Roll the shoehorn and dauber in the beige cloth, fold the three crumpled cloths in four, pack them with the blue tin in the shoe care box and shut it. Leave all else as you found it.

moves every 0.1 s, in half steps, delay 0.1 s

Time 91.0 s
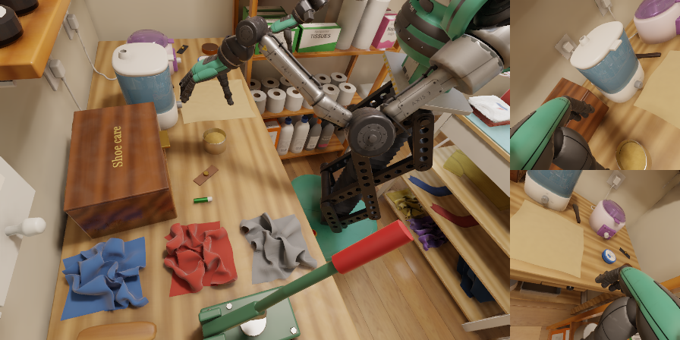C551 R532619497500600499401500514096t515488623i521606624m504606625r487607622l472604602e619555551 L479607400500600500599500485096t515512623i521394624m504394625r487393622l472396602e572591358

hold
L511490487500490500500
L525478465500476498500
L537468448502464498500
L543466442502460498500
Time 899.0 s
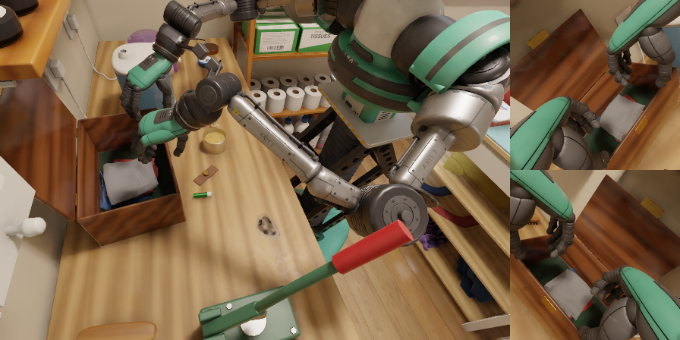C551 R448605378496599488424489436050t515515624i521579626m504579626r487579621l472582609e497574478 L461606349490599507599510498036t515479624i521428625m504428625r487427622l472426609e561586304

hold
B497502499
B489507496
B478514492
B467521488
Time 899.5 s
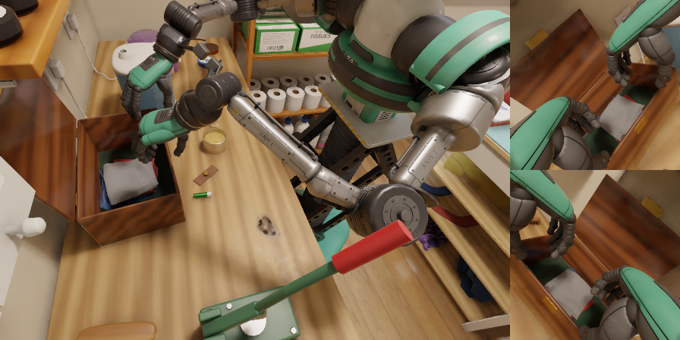C551 R449606378497599488424490436050t515515624i521579626m504579626r487579621l472582609e503574478 L462607350490599507599510497036t515479624i521428625m504428625r487427622l472426609e564586303

B459527485
B456529484
B457528484
B463524487
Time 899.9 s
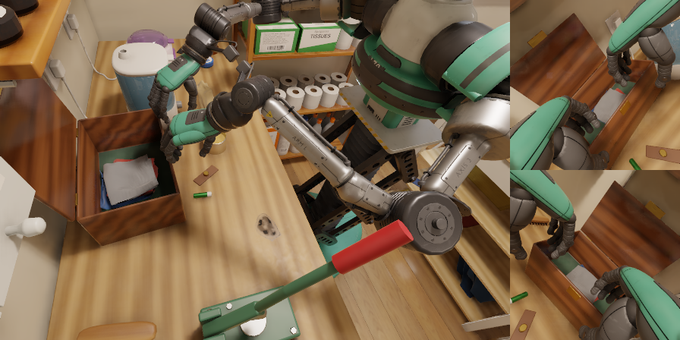C551 R468605379495599488421489439050t515515624i521579626m504579626r487579621l472582609e525574477 L480605350490599508599511493036t515479624i521428625m504428625r487427622l472426609e579586300

B471519489
B483511494
hold
hold
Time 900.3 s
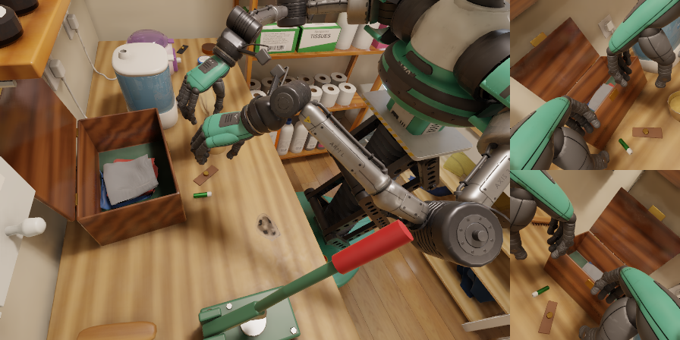C551 R480605379495599488420489441050t515515624i521579626m504579626r487579621l472582609e536574476 L491605350490599508599511490036t515479624i521428625m504428625r487427622l472426609e587586297

hold
hold
hold
hold
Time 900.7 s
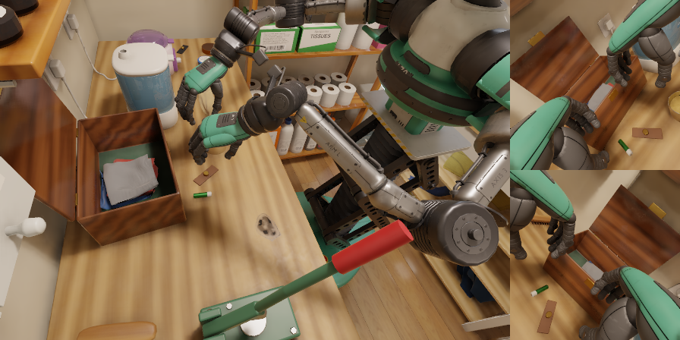C551 R478606379496599488420489441050t515515624i521579626m504579626r487579621l472582609e535574476 L489606350491599508599510490036t515479624i521428625m504428625r487427622l472426609e586586298

hold
hold
hold
Rt500499500i500501500
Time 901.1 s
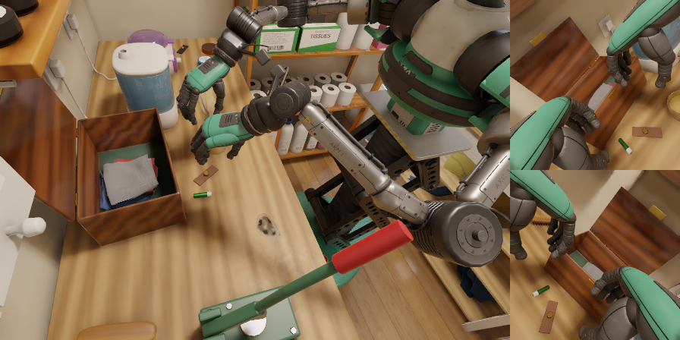C551 R479605379495599488420489441050t515515624i521579626m504579626r487579621l472582609e536574476 L490606350490599508599510490036t515479624i521428625m504428625r487427622l472426609e586586298

Rt500494501i500507501m500504500r500496499l500499500
Rt500485501i501516501m501512501r501478490l502485498
Rt500478499i502522499m502521500r502465471l505465486
Rt500480498m502522500r503467456l506459464
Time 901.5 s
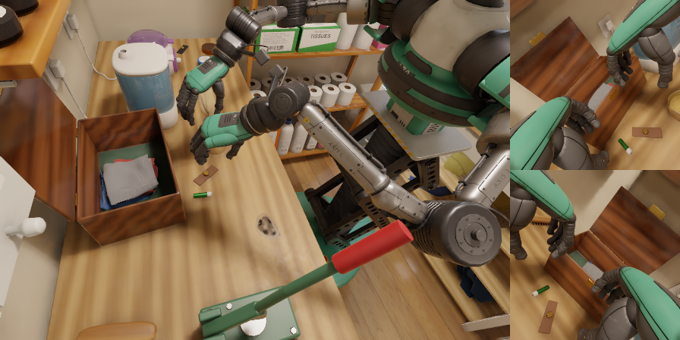C551 R479605379495599488420489441070t515505625i522591627m504587626r488565616l474572608e536574476 L490606350490599508599510490036t515479624i521428625m504428625r487427622l472426609e586586298

Ri502510498m502515499r502483458l504474458
Rm501507499r501495478l501492469
Rl500500487
Ri500501500r500500498
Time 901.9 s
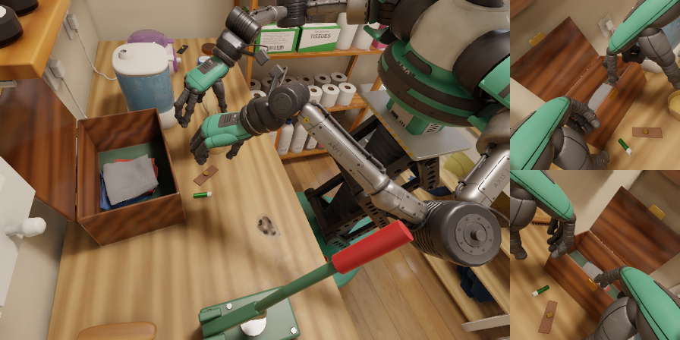C551 R479605379495599488420489441096t515488623i524605625m506606626r490539570l478538565e536574476 L490606350490599508599510490036t515479624i521428625m504428625r487427622l472426609e586586298

R500500518500506500500t501501500i500499500m500498500r500501496l501501496 L508504497t500504500i500496500m500496500r500496500l500496500
R495502557500516498500i500499500l500501497 L523512492500496502500
R492504589500526498500m500499500r500500498 L537520486500494502500
R492504605500530498500r500500499l500500499 L545524486500494502500
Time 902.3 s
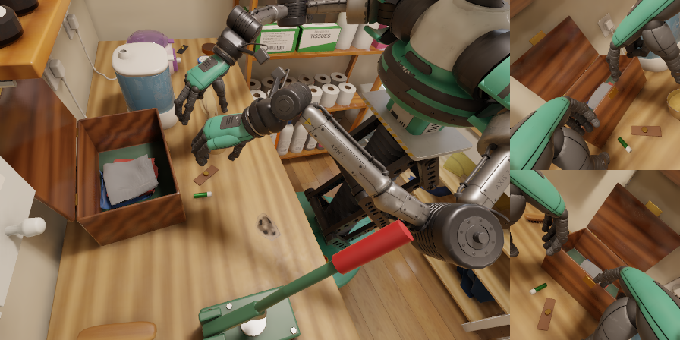C551 R478606386495599488416490447096t515489623i524604625m506604625r490540567l479539560e538574482 L492607349489599508599511492042t515482624i521424625m504425625r487424622l472422609e590588295

R492504605500532498500 L545524486500494502500
R492504603500532496500 L543526486500494500500
R492504601500530496500e536482559 L541526484500494500500
R490504603500530498500e538478557 L541526484500496500500
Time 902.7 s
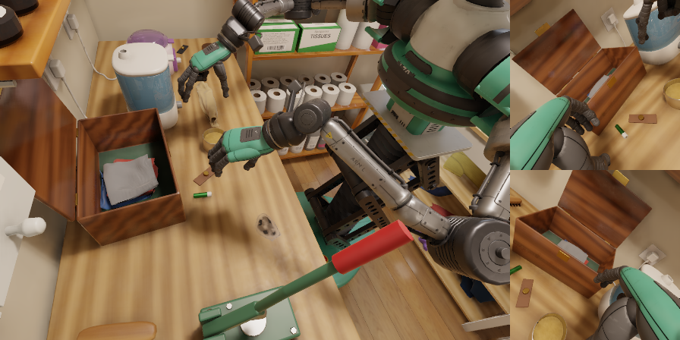C551 R476607407495599489406491467096t516489623i524604625m506604625r490540566l479539560e546572495 L501612346488599508599512496043t515483624i521424625m504424625r487423622l472422609e599590291

R490504605502530498500 L543524486498494502500
R492504603502530498500 L543524486498494502500
R492506603500532496500 L543526486500494502500
R490512605500536496500 L541526486500496502500
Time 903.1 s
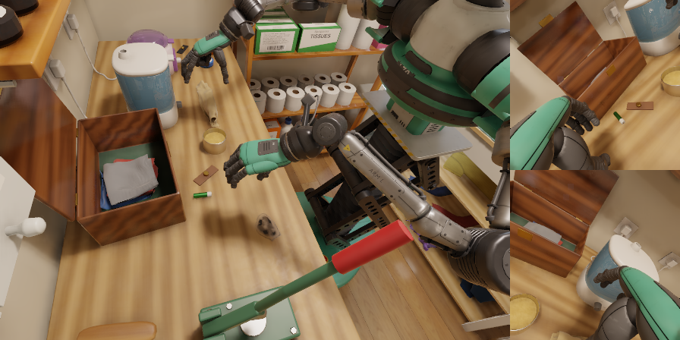C551 R474608428494599490401492487096t516489623i524604625m506604625r490540566l479539560e554569505 L509617343486599507599514500043t515483624i521424625m504424625r487423622l472422609e608591287

R486514608500538498500 L537526486
R484516610502538498500 L537526486498498500500
R486516610502538498500 L537528486498496500500
R486516610500538498500 L539528488498496502500
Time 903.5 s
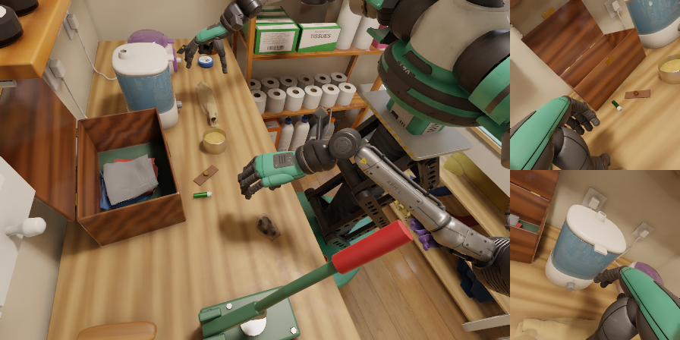C551 R472610449493599492401495513096t516489623i524604625m506605625r490540566l479539560e561565512 L517623340485599506599515502043t515483624i521424625m504424625r487423622l472422609e616590284

R486516610500538498500 L537528488
R486516610500538498500 L537526488500498502500
R486516610502538498500 L537528486498496500500
R486516610502538498500 L539528488498496500500
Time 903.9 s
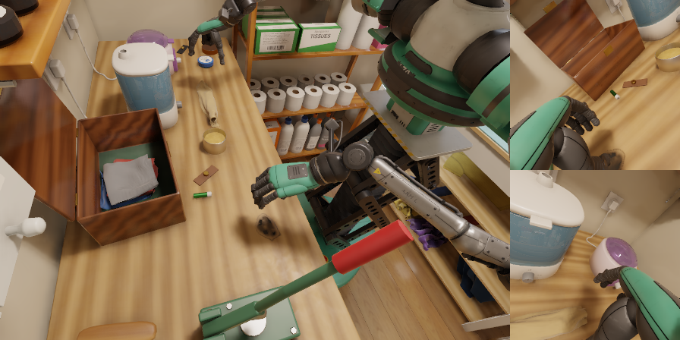C551 R469614471493599493408496538096t516489623i524604625m506605625r490540566l479539560e566563515 L525628338483598505599517504043t515483624i521424625m504424625r487423622l472422609e624588281

R488512590500530498500 L531522491
R495506549500518500500 L518512494
L504502498500500502500
hold
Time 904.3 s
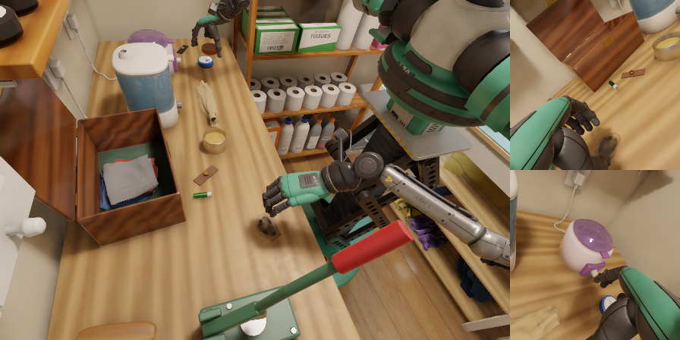C551 R467616486493600494416497554096t516489623i524604625m506605625r490540566l479539560e567562516 L530632336483598504598517506043t515483624i521424625m504424625r487423622l472422609e629587280

R500500498 L500500500500500500500
hold
hold
L500500500
hold
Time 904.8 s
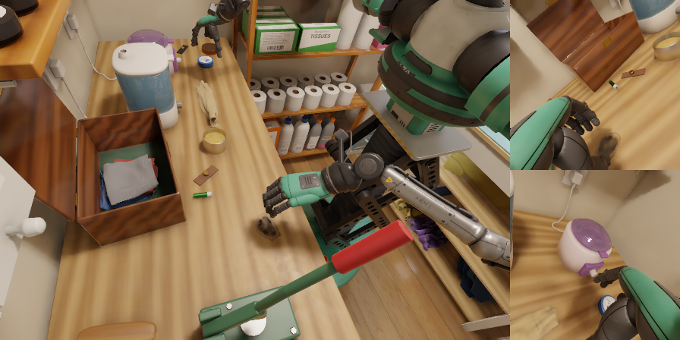C551 R467616486493600494416497554096t516489623i524604625m506605625r490540566l479539560e567562516 L530632336482598504598517506043t515483624i521424625m504424625r487423622l472422609e629587280

hold
R493512535500510500500
R487526570498522498500
R485536592498528496500 L500500500
R483534592498528498500e491502495
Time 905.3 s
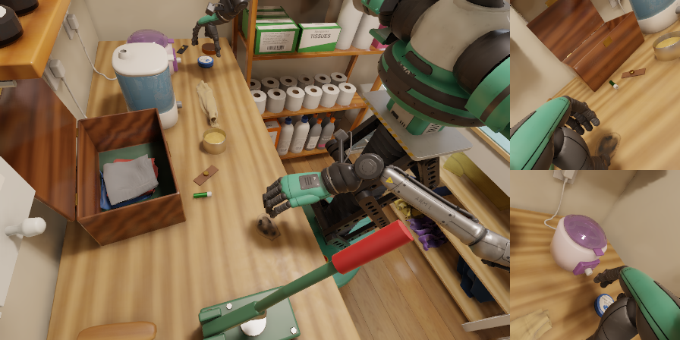C551 R465619495493600494421498562096t516489623i524604625m506605625r490540566l479539560e567563516 L530632336482598504598517506043t515483624i521424625m504424625r487423622l472422609e629587280

R483534590498528498500
R484532586500528498500
R489538571500518498500
R489540557
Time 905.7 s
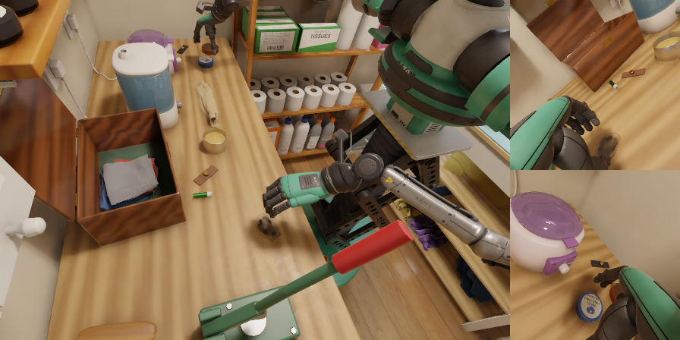C551 R462626512494600494434501575096t516489623i524604625m506605625r490540566l479539560e564565514 L530632336482598504598517506043t515483624i521424625m504424625r487423622l472422609e629587280

R490544547
R490540543
R495526527
R497508512
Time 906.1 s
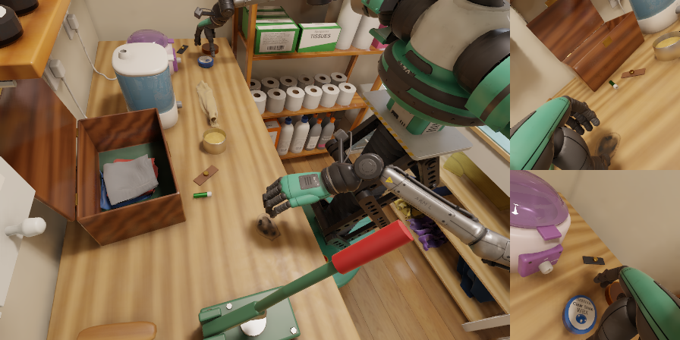C551 R460635522494600494435501576096t516489623i524604625m506605625r490540566l479539560e562568512 L530632336482598504598517506043t515483624i521424625m504424625r487423622l472422609e629587280

R500500500
hold
hold
R500514498t499504501i500497501
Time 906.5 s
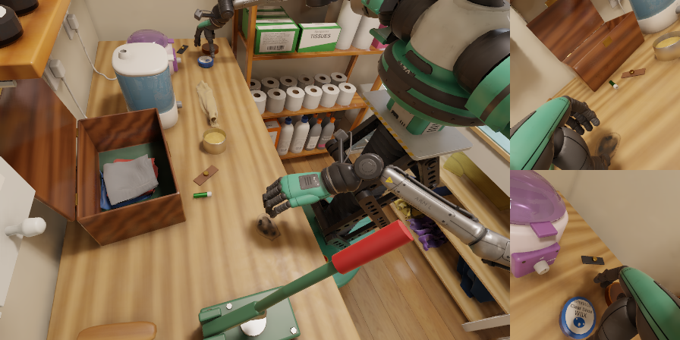C551 R459635522494600494435500576096t516489623i524604625m506605625r490540566l479539560e562568512 L530632336482598504598517506043t515483624i521424625m504424625r487423622l472422609e629587280

R500528498t499509502i500495501m500498500r500500499l500500499
R500538496t500503501i500497501r500500499l501500500
R500536496t500504501m500499500
R500532496t500507501i500497500m500497500r500500499l500500499
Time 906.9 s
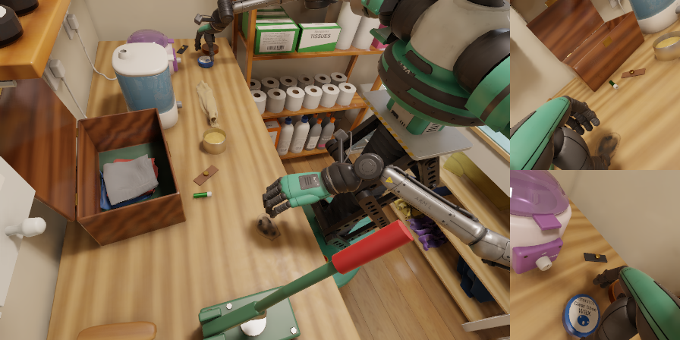C551 R459641522494600494435500576092t515495625i524600626m506603625r490540566l479539559e561570511 L530632336482598504598517506043t515483624i521424625m504424625r487423622l472422609e629587280

R500526498t500499500i500499500m500499500r500500501l500499500
R500522502t500504500i500498500m500497500r500501500l500500499
R502520500t500496499i500501499r500500501l500500501
R502514500
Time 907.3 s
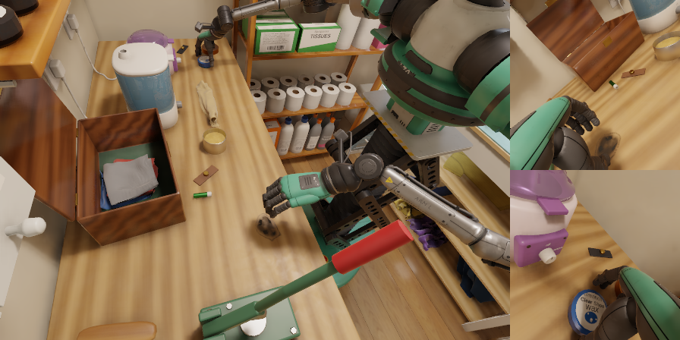C551 R459646522494600494435500576086t515498625i524598626m506601625r490540566l479539559e560572509 L530632336482598504598517506043t515483624i521424625m504424625r487423622l472422609e629587280

hold
Ri500501500
hold
Rt500506500i500492500m500494500
Rt500511500i500487500m500489500
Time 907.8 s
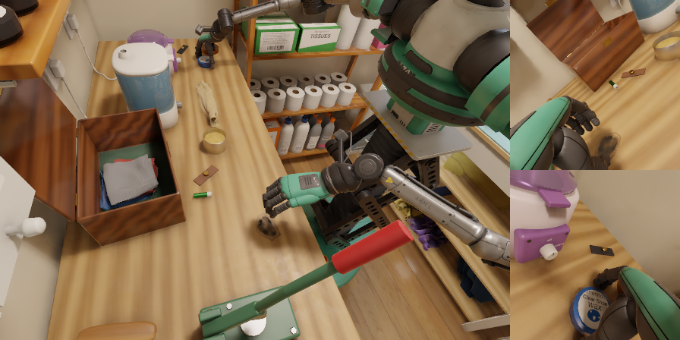C551 R459648521494600494435500576087t515496624i524597625m506598625r490540566l479539560e560573509 L530632336482598504598517506043t515483624i521424625m504424625r487423622l472422609e629587280

Rt500512500i500487500m500488500
Rt500511500i500489500m500488500
Rt500504500i500494500m500495500
Rt500499500i500499500m500495500
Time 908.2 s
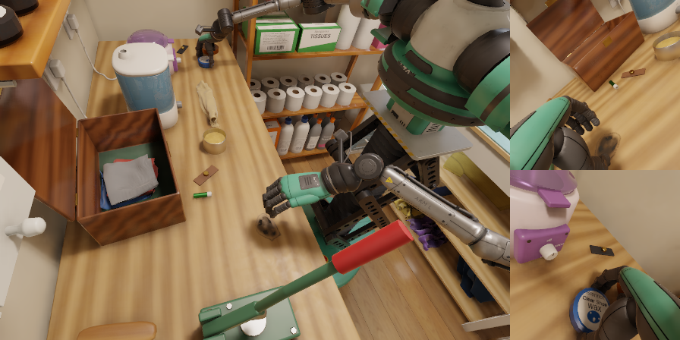C551 R459648522494600494435500576063t515507624i524585625m506584625r490540566l479539560e560573509 L530632336482598504598517506043t515483624i521424625m504424625r487423622l472422609e629587280

Rt501504500i499498500m500499500
Rt501513500i499494500m500495499r500501498l500500498
Rt501522498i499490499m500492498r500500497l501500497
Rt501523498i499488499m500490498r500500497
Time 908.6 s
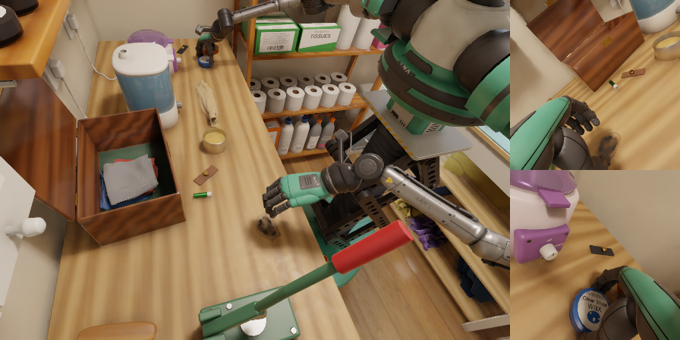C551 R459647522494600494435500576061t515508625i524585625m506583625r490540565l479539558e560573509 L530632336482598504598517506043t515483624i521424625m504424625r487423622l472422609e629587280

Rt501523497i499486499m500489498r500500497l501501497
Rr500500497
Rr500500497l500500498
Rr500500497l500500498
hold
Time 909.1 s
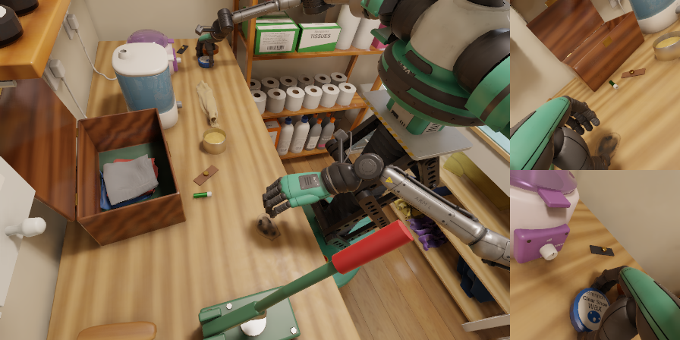C551 R459648522494600494435500576060t515508624i524584625m506582625r490540559l479540554e560573509 L530632336482598504598517506043t515483624i521424625m504424625r487423622l472422609e629587280

Rr500501497l500501498
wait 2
R500492500r499501498l500501498
R500486500
R500480500
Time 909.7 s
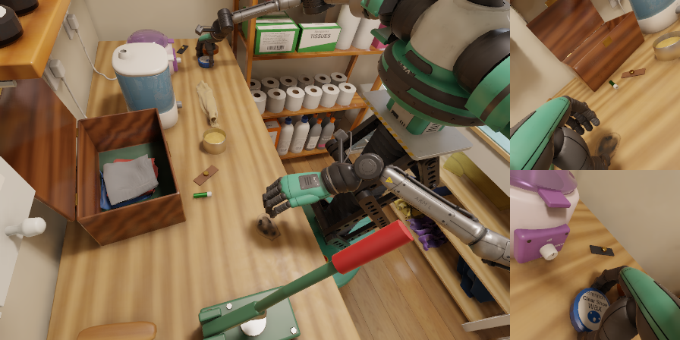C551 R459647522494600494435500576060t515508624i524584625m506582625r490541557l478541552e560572510 L530632336482598504598517506043t515483624i521424625m504424625r487423622l472422609e629587280

R500478500r500502499
R500462500
R500448498
R503440486
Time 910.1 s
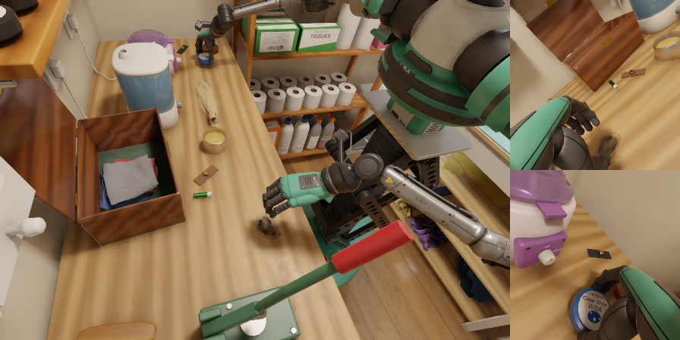C551 R459641522493600494435500576060t515508624i524584625m506582625r490543556l478542551e562570511 L529632336483598504598517506043t515483624i521424625m504424625r487423622l472422609e629587280

R507442471
R511442465
R511446467
R506464477
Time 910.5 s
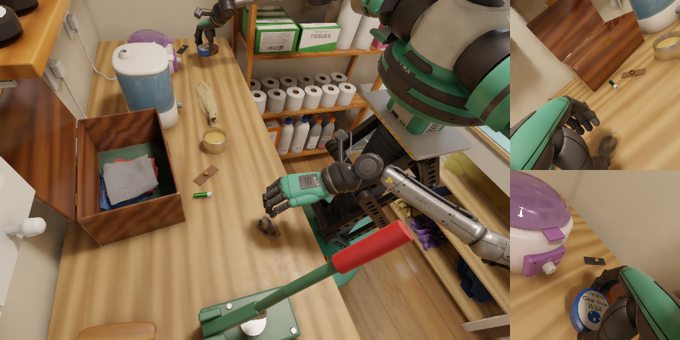C551 R461629516493600494435500576060t515508624i524584625m506582625r490543556l478542551e564566514 L530632336483598504598517506043t515483624i521424625m504424625r487423622l472422609e629587280

hold
hold
hold
hold
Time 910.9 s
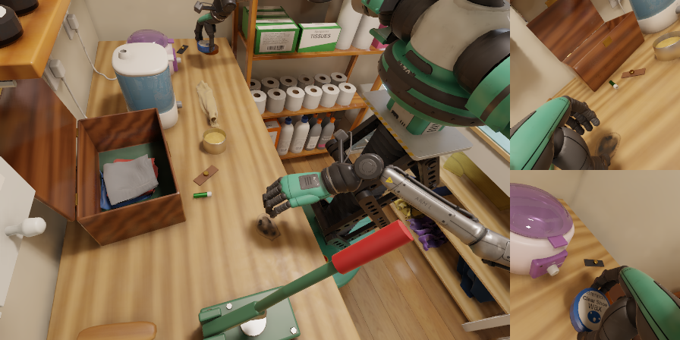C551 R461626514494600494435500576060t515508624i524584625m506582625r490543556l478542551e564565514 L530632336482598504598517506043t515483624i521424625m504424625r487423622l472422609e629587280

hold
R508486459500484500500
R516476418500470500500
R520468394500460500500
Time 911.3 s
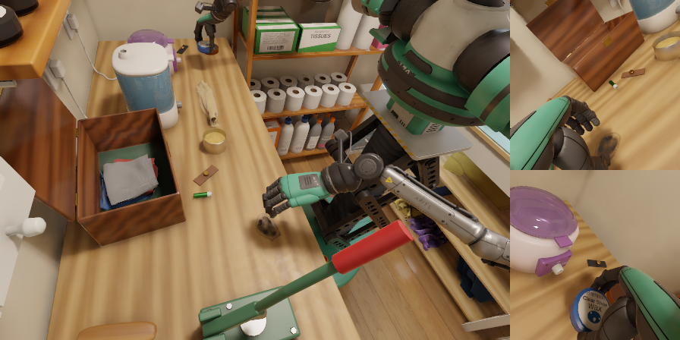C551 R463624507494600494428500569060t515508624i524584625m506582625r490543556l478542551e566564515 L529632336483598504598517506043t515483624i521424625m504424625r487423622l472422609e629587280

R522470393500460500500
R520470394498460500500
R520470394498460498500
R518468396500458498500
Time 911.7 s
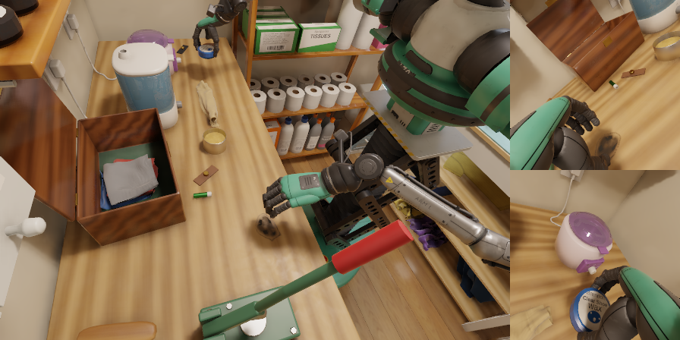C551 R467618486496600492412500547060t515508624i524584625m506582625r490543556l478542551e567562516 L530632336482598504598517506043t515483624i521424625m504424625r487423622l472422609e629587280

R520470394500458498500e492494497
R520470394498460500500
R520470394498462500500
R518474394500464500500
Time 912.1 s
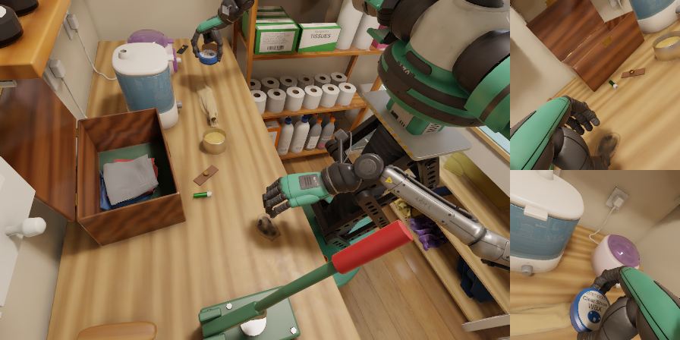C551 R471612464498600492402500521060t515508624i524584625m506582625r490543556l478542551e565562515 L530632336482598504598517506043t515483624i521424625m504424625r487423622l472422609e629587280

R516480392500466500500
R514484390498470498500
R514484390498470498500
R515484388498470500500
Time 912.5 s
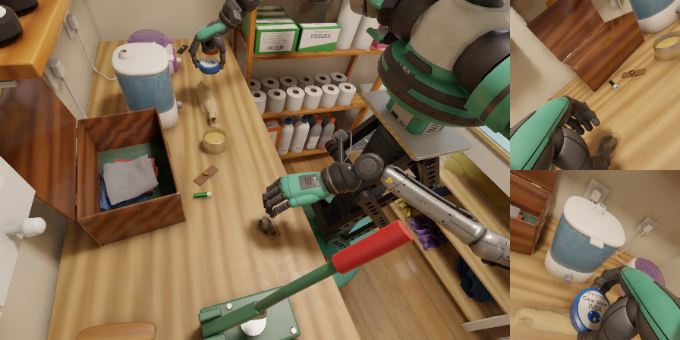C551 R474609443501600491400501499060t515508624i524584625m506582625r490543556l478542551e558566509 L530632336482598504598517506043t515483624i521424625m504424625r487423622l472422609e629587280

R516484390500470500500
R514484390500470500500e453512452
R514484390500470500500
R516484390498470500500
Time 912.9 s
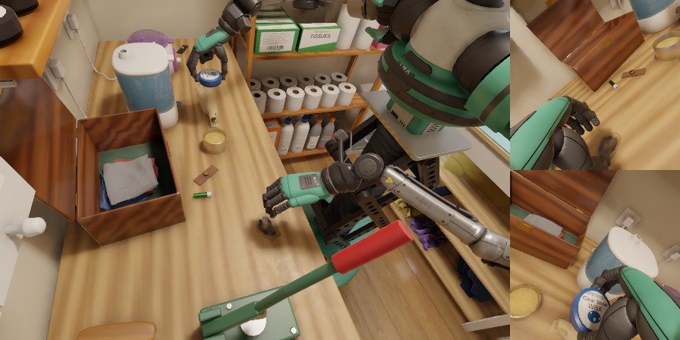C551 R477606421502600492402500478060t515508624i524584625m506582625r490543556l478542551e548569500 L530632336482598504598517506043t515483624i521424625m504424625r487423622l472422609e629587280

R516486392498472500500
R514490398500478500500
R513492402500484502500
R511496407500490500500
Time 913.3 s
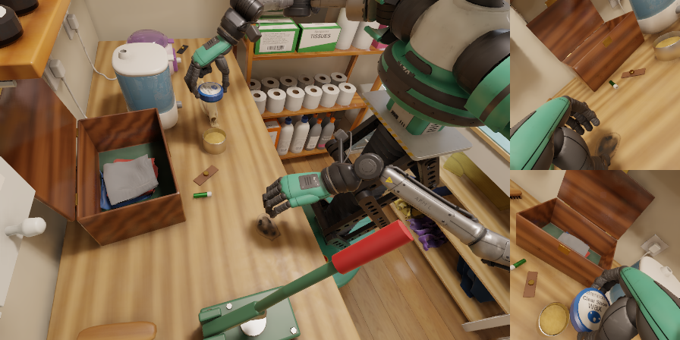C551 R480604400504600492407500462060t515508624i524584625m506582625r490543556l478542551e540572487 L530632336483598504598517506043t515483624i521424625m504424625r487423622l472422609e629587280

R511496407498490500500
R511496407498490500500e471500430
R513496406500490502500e473496428
R513496406500492502500e477496426
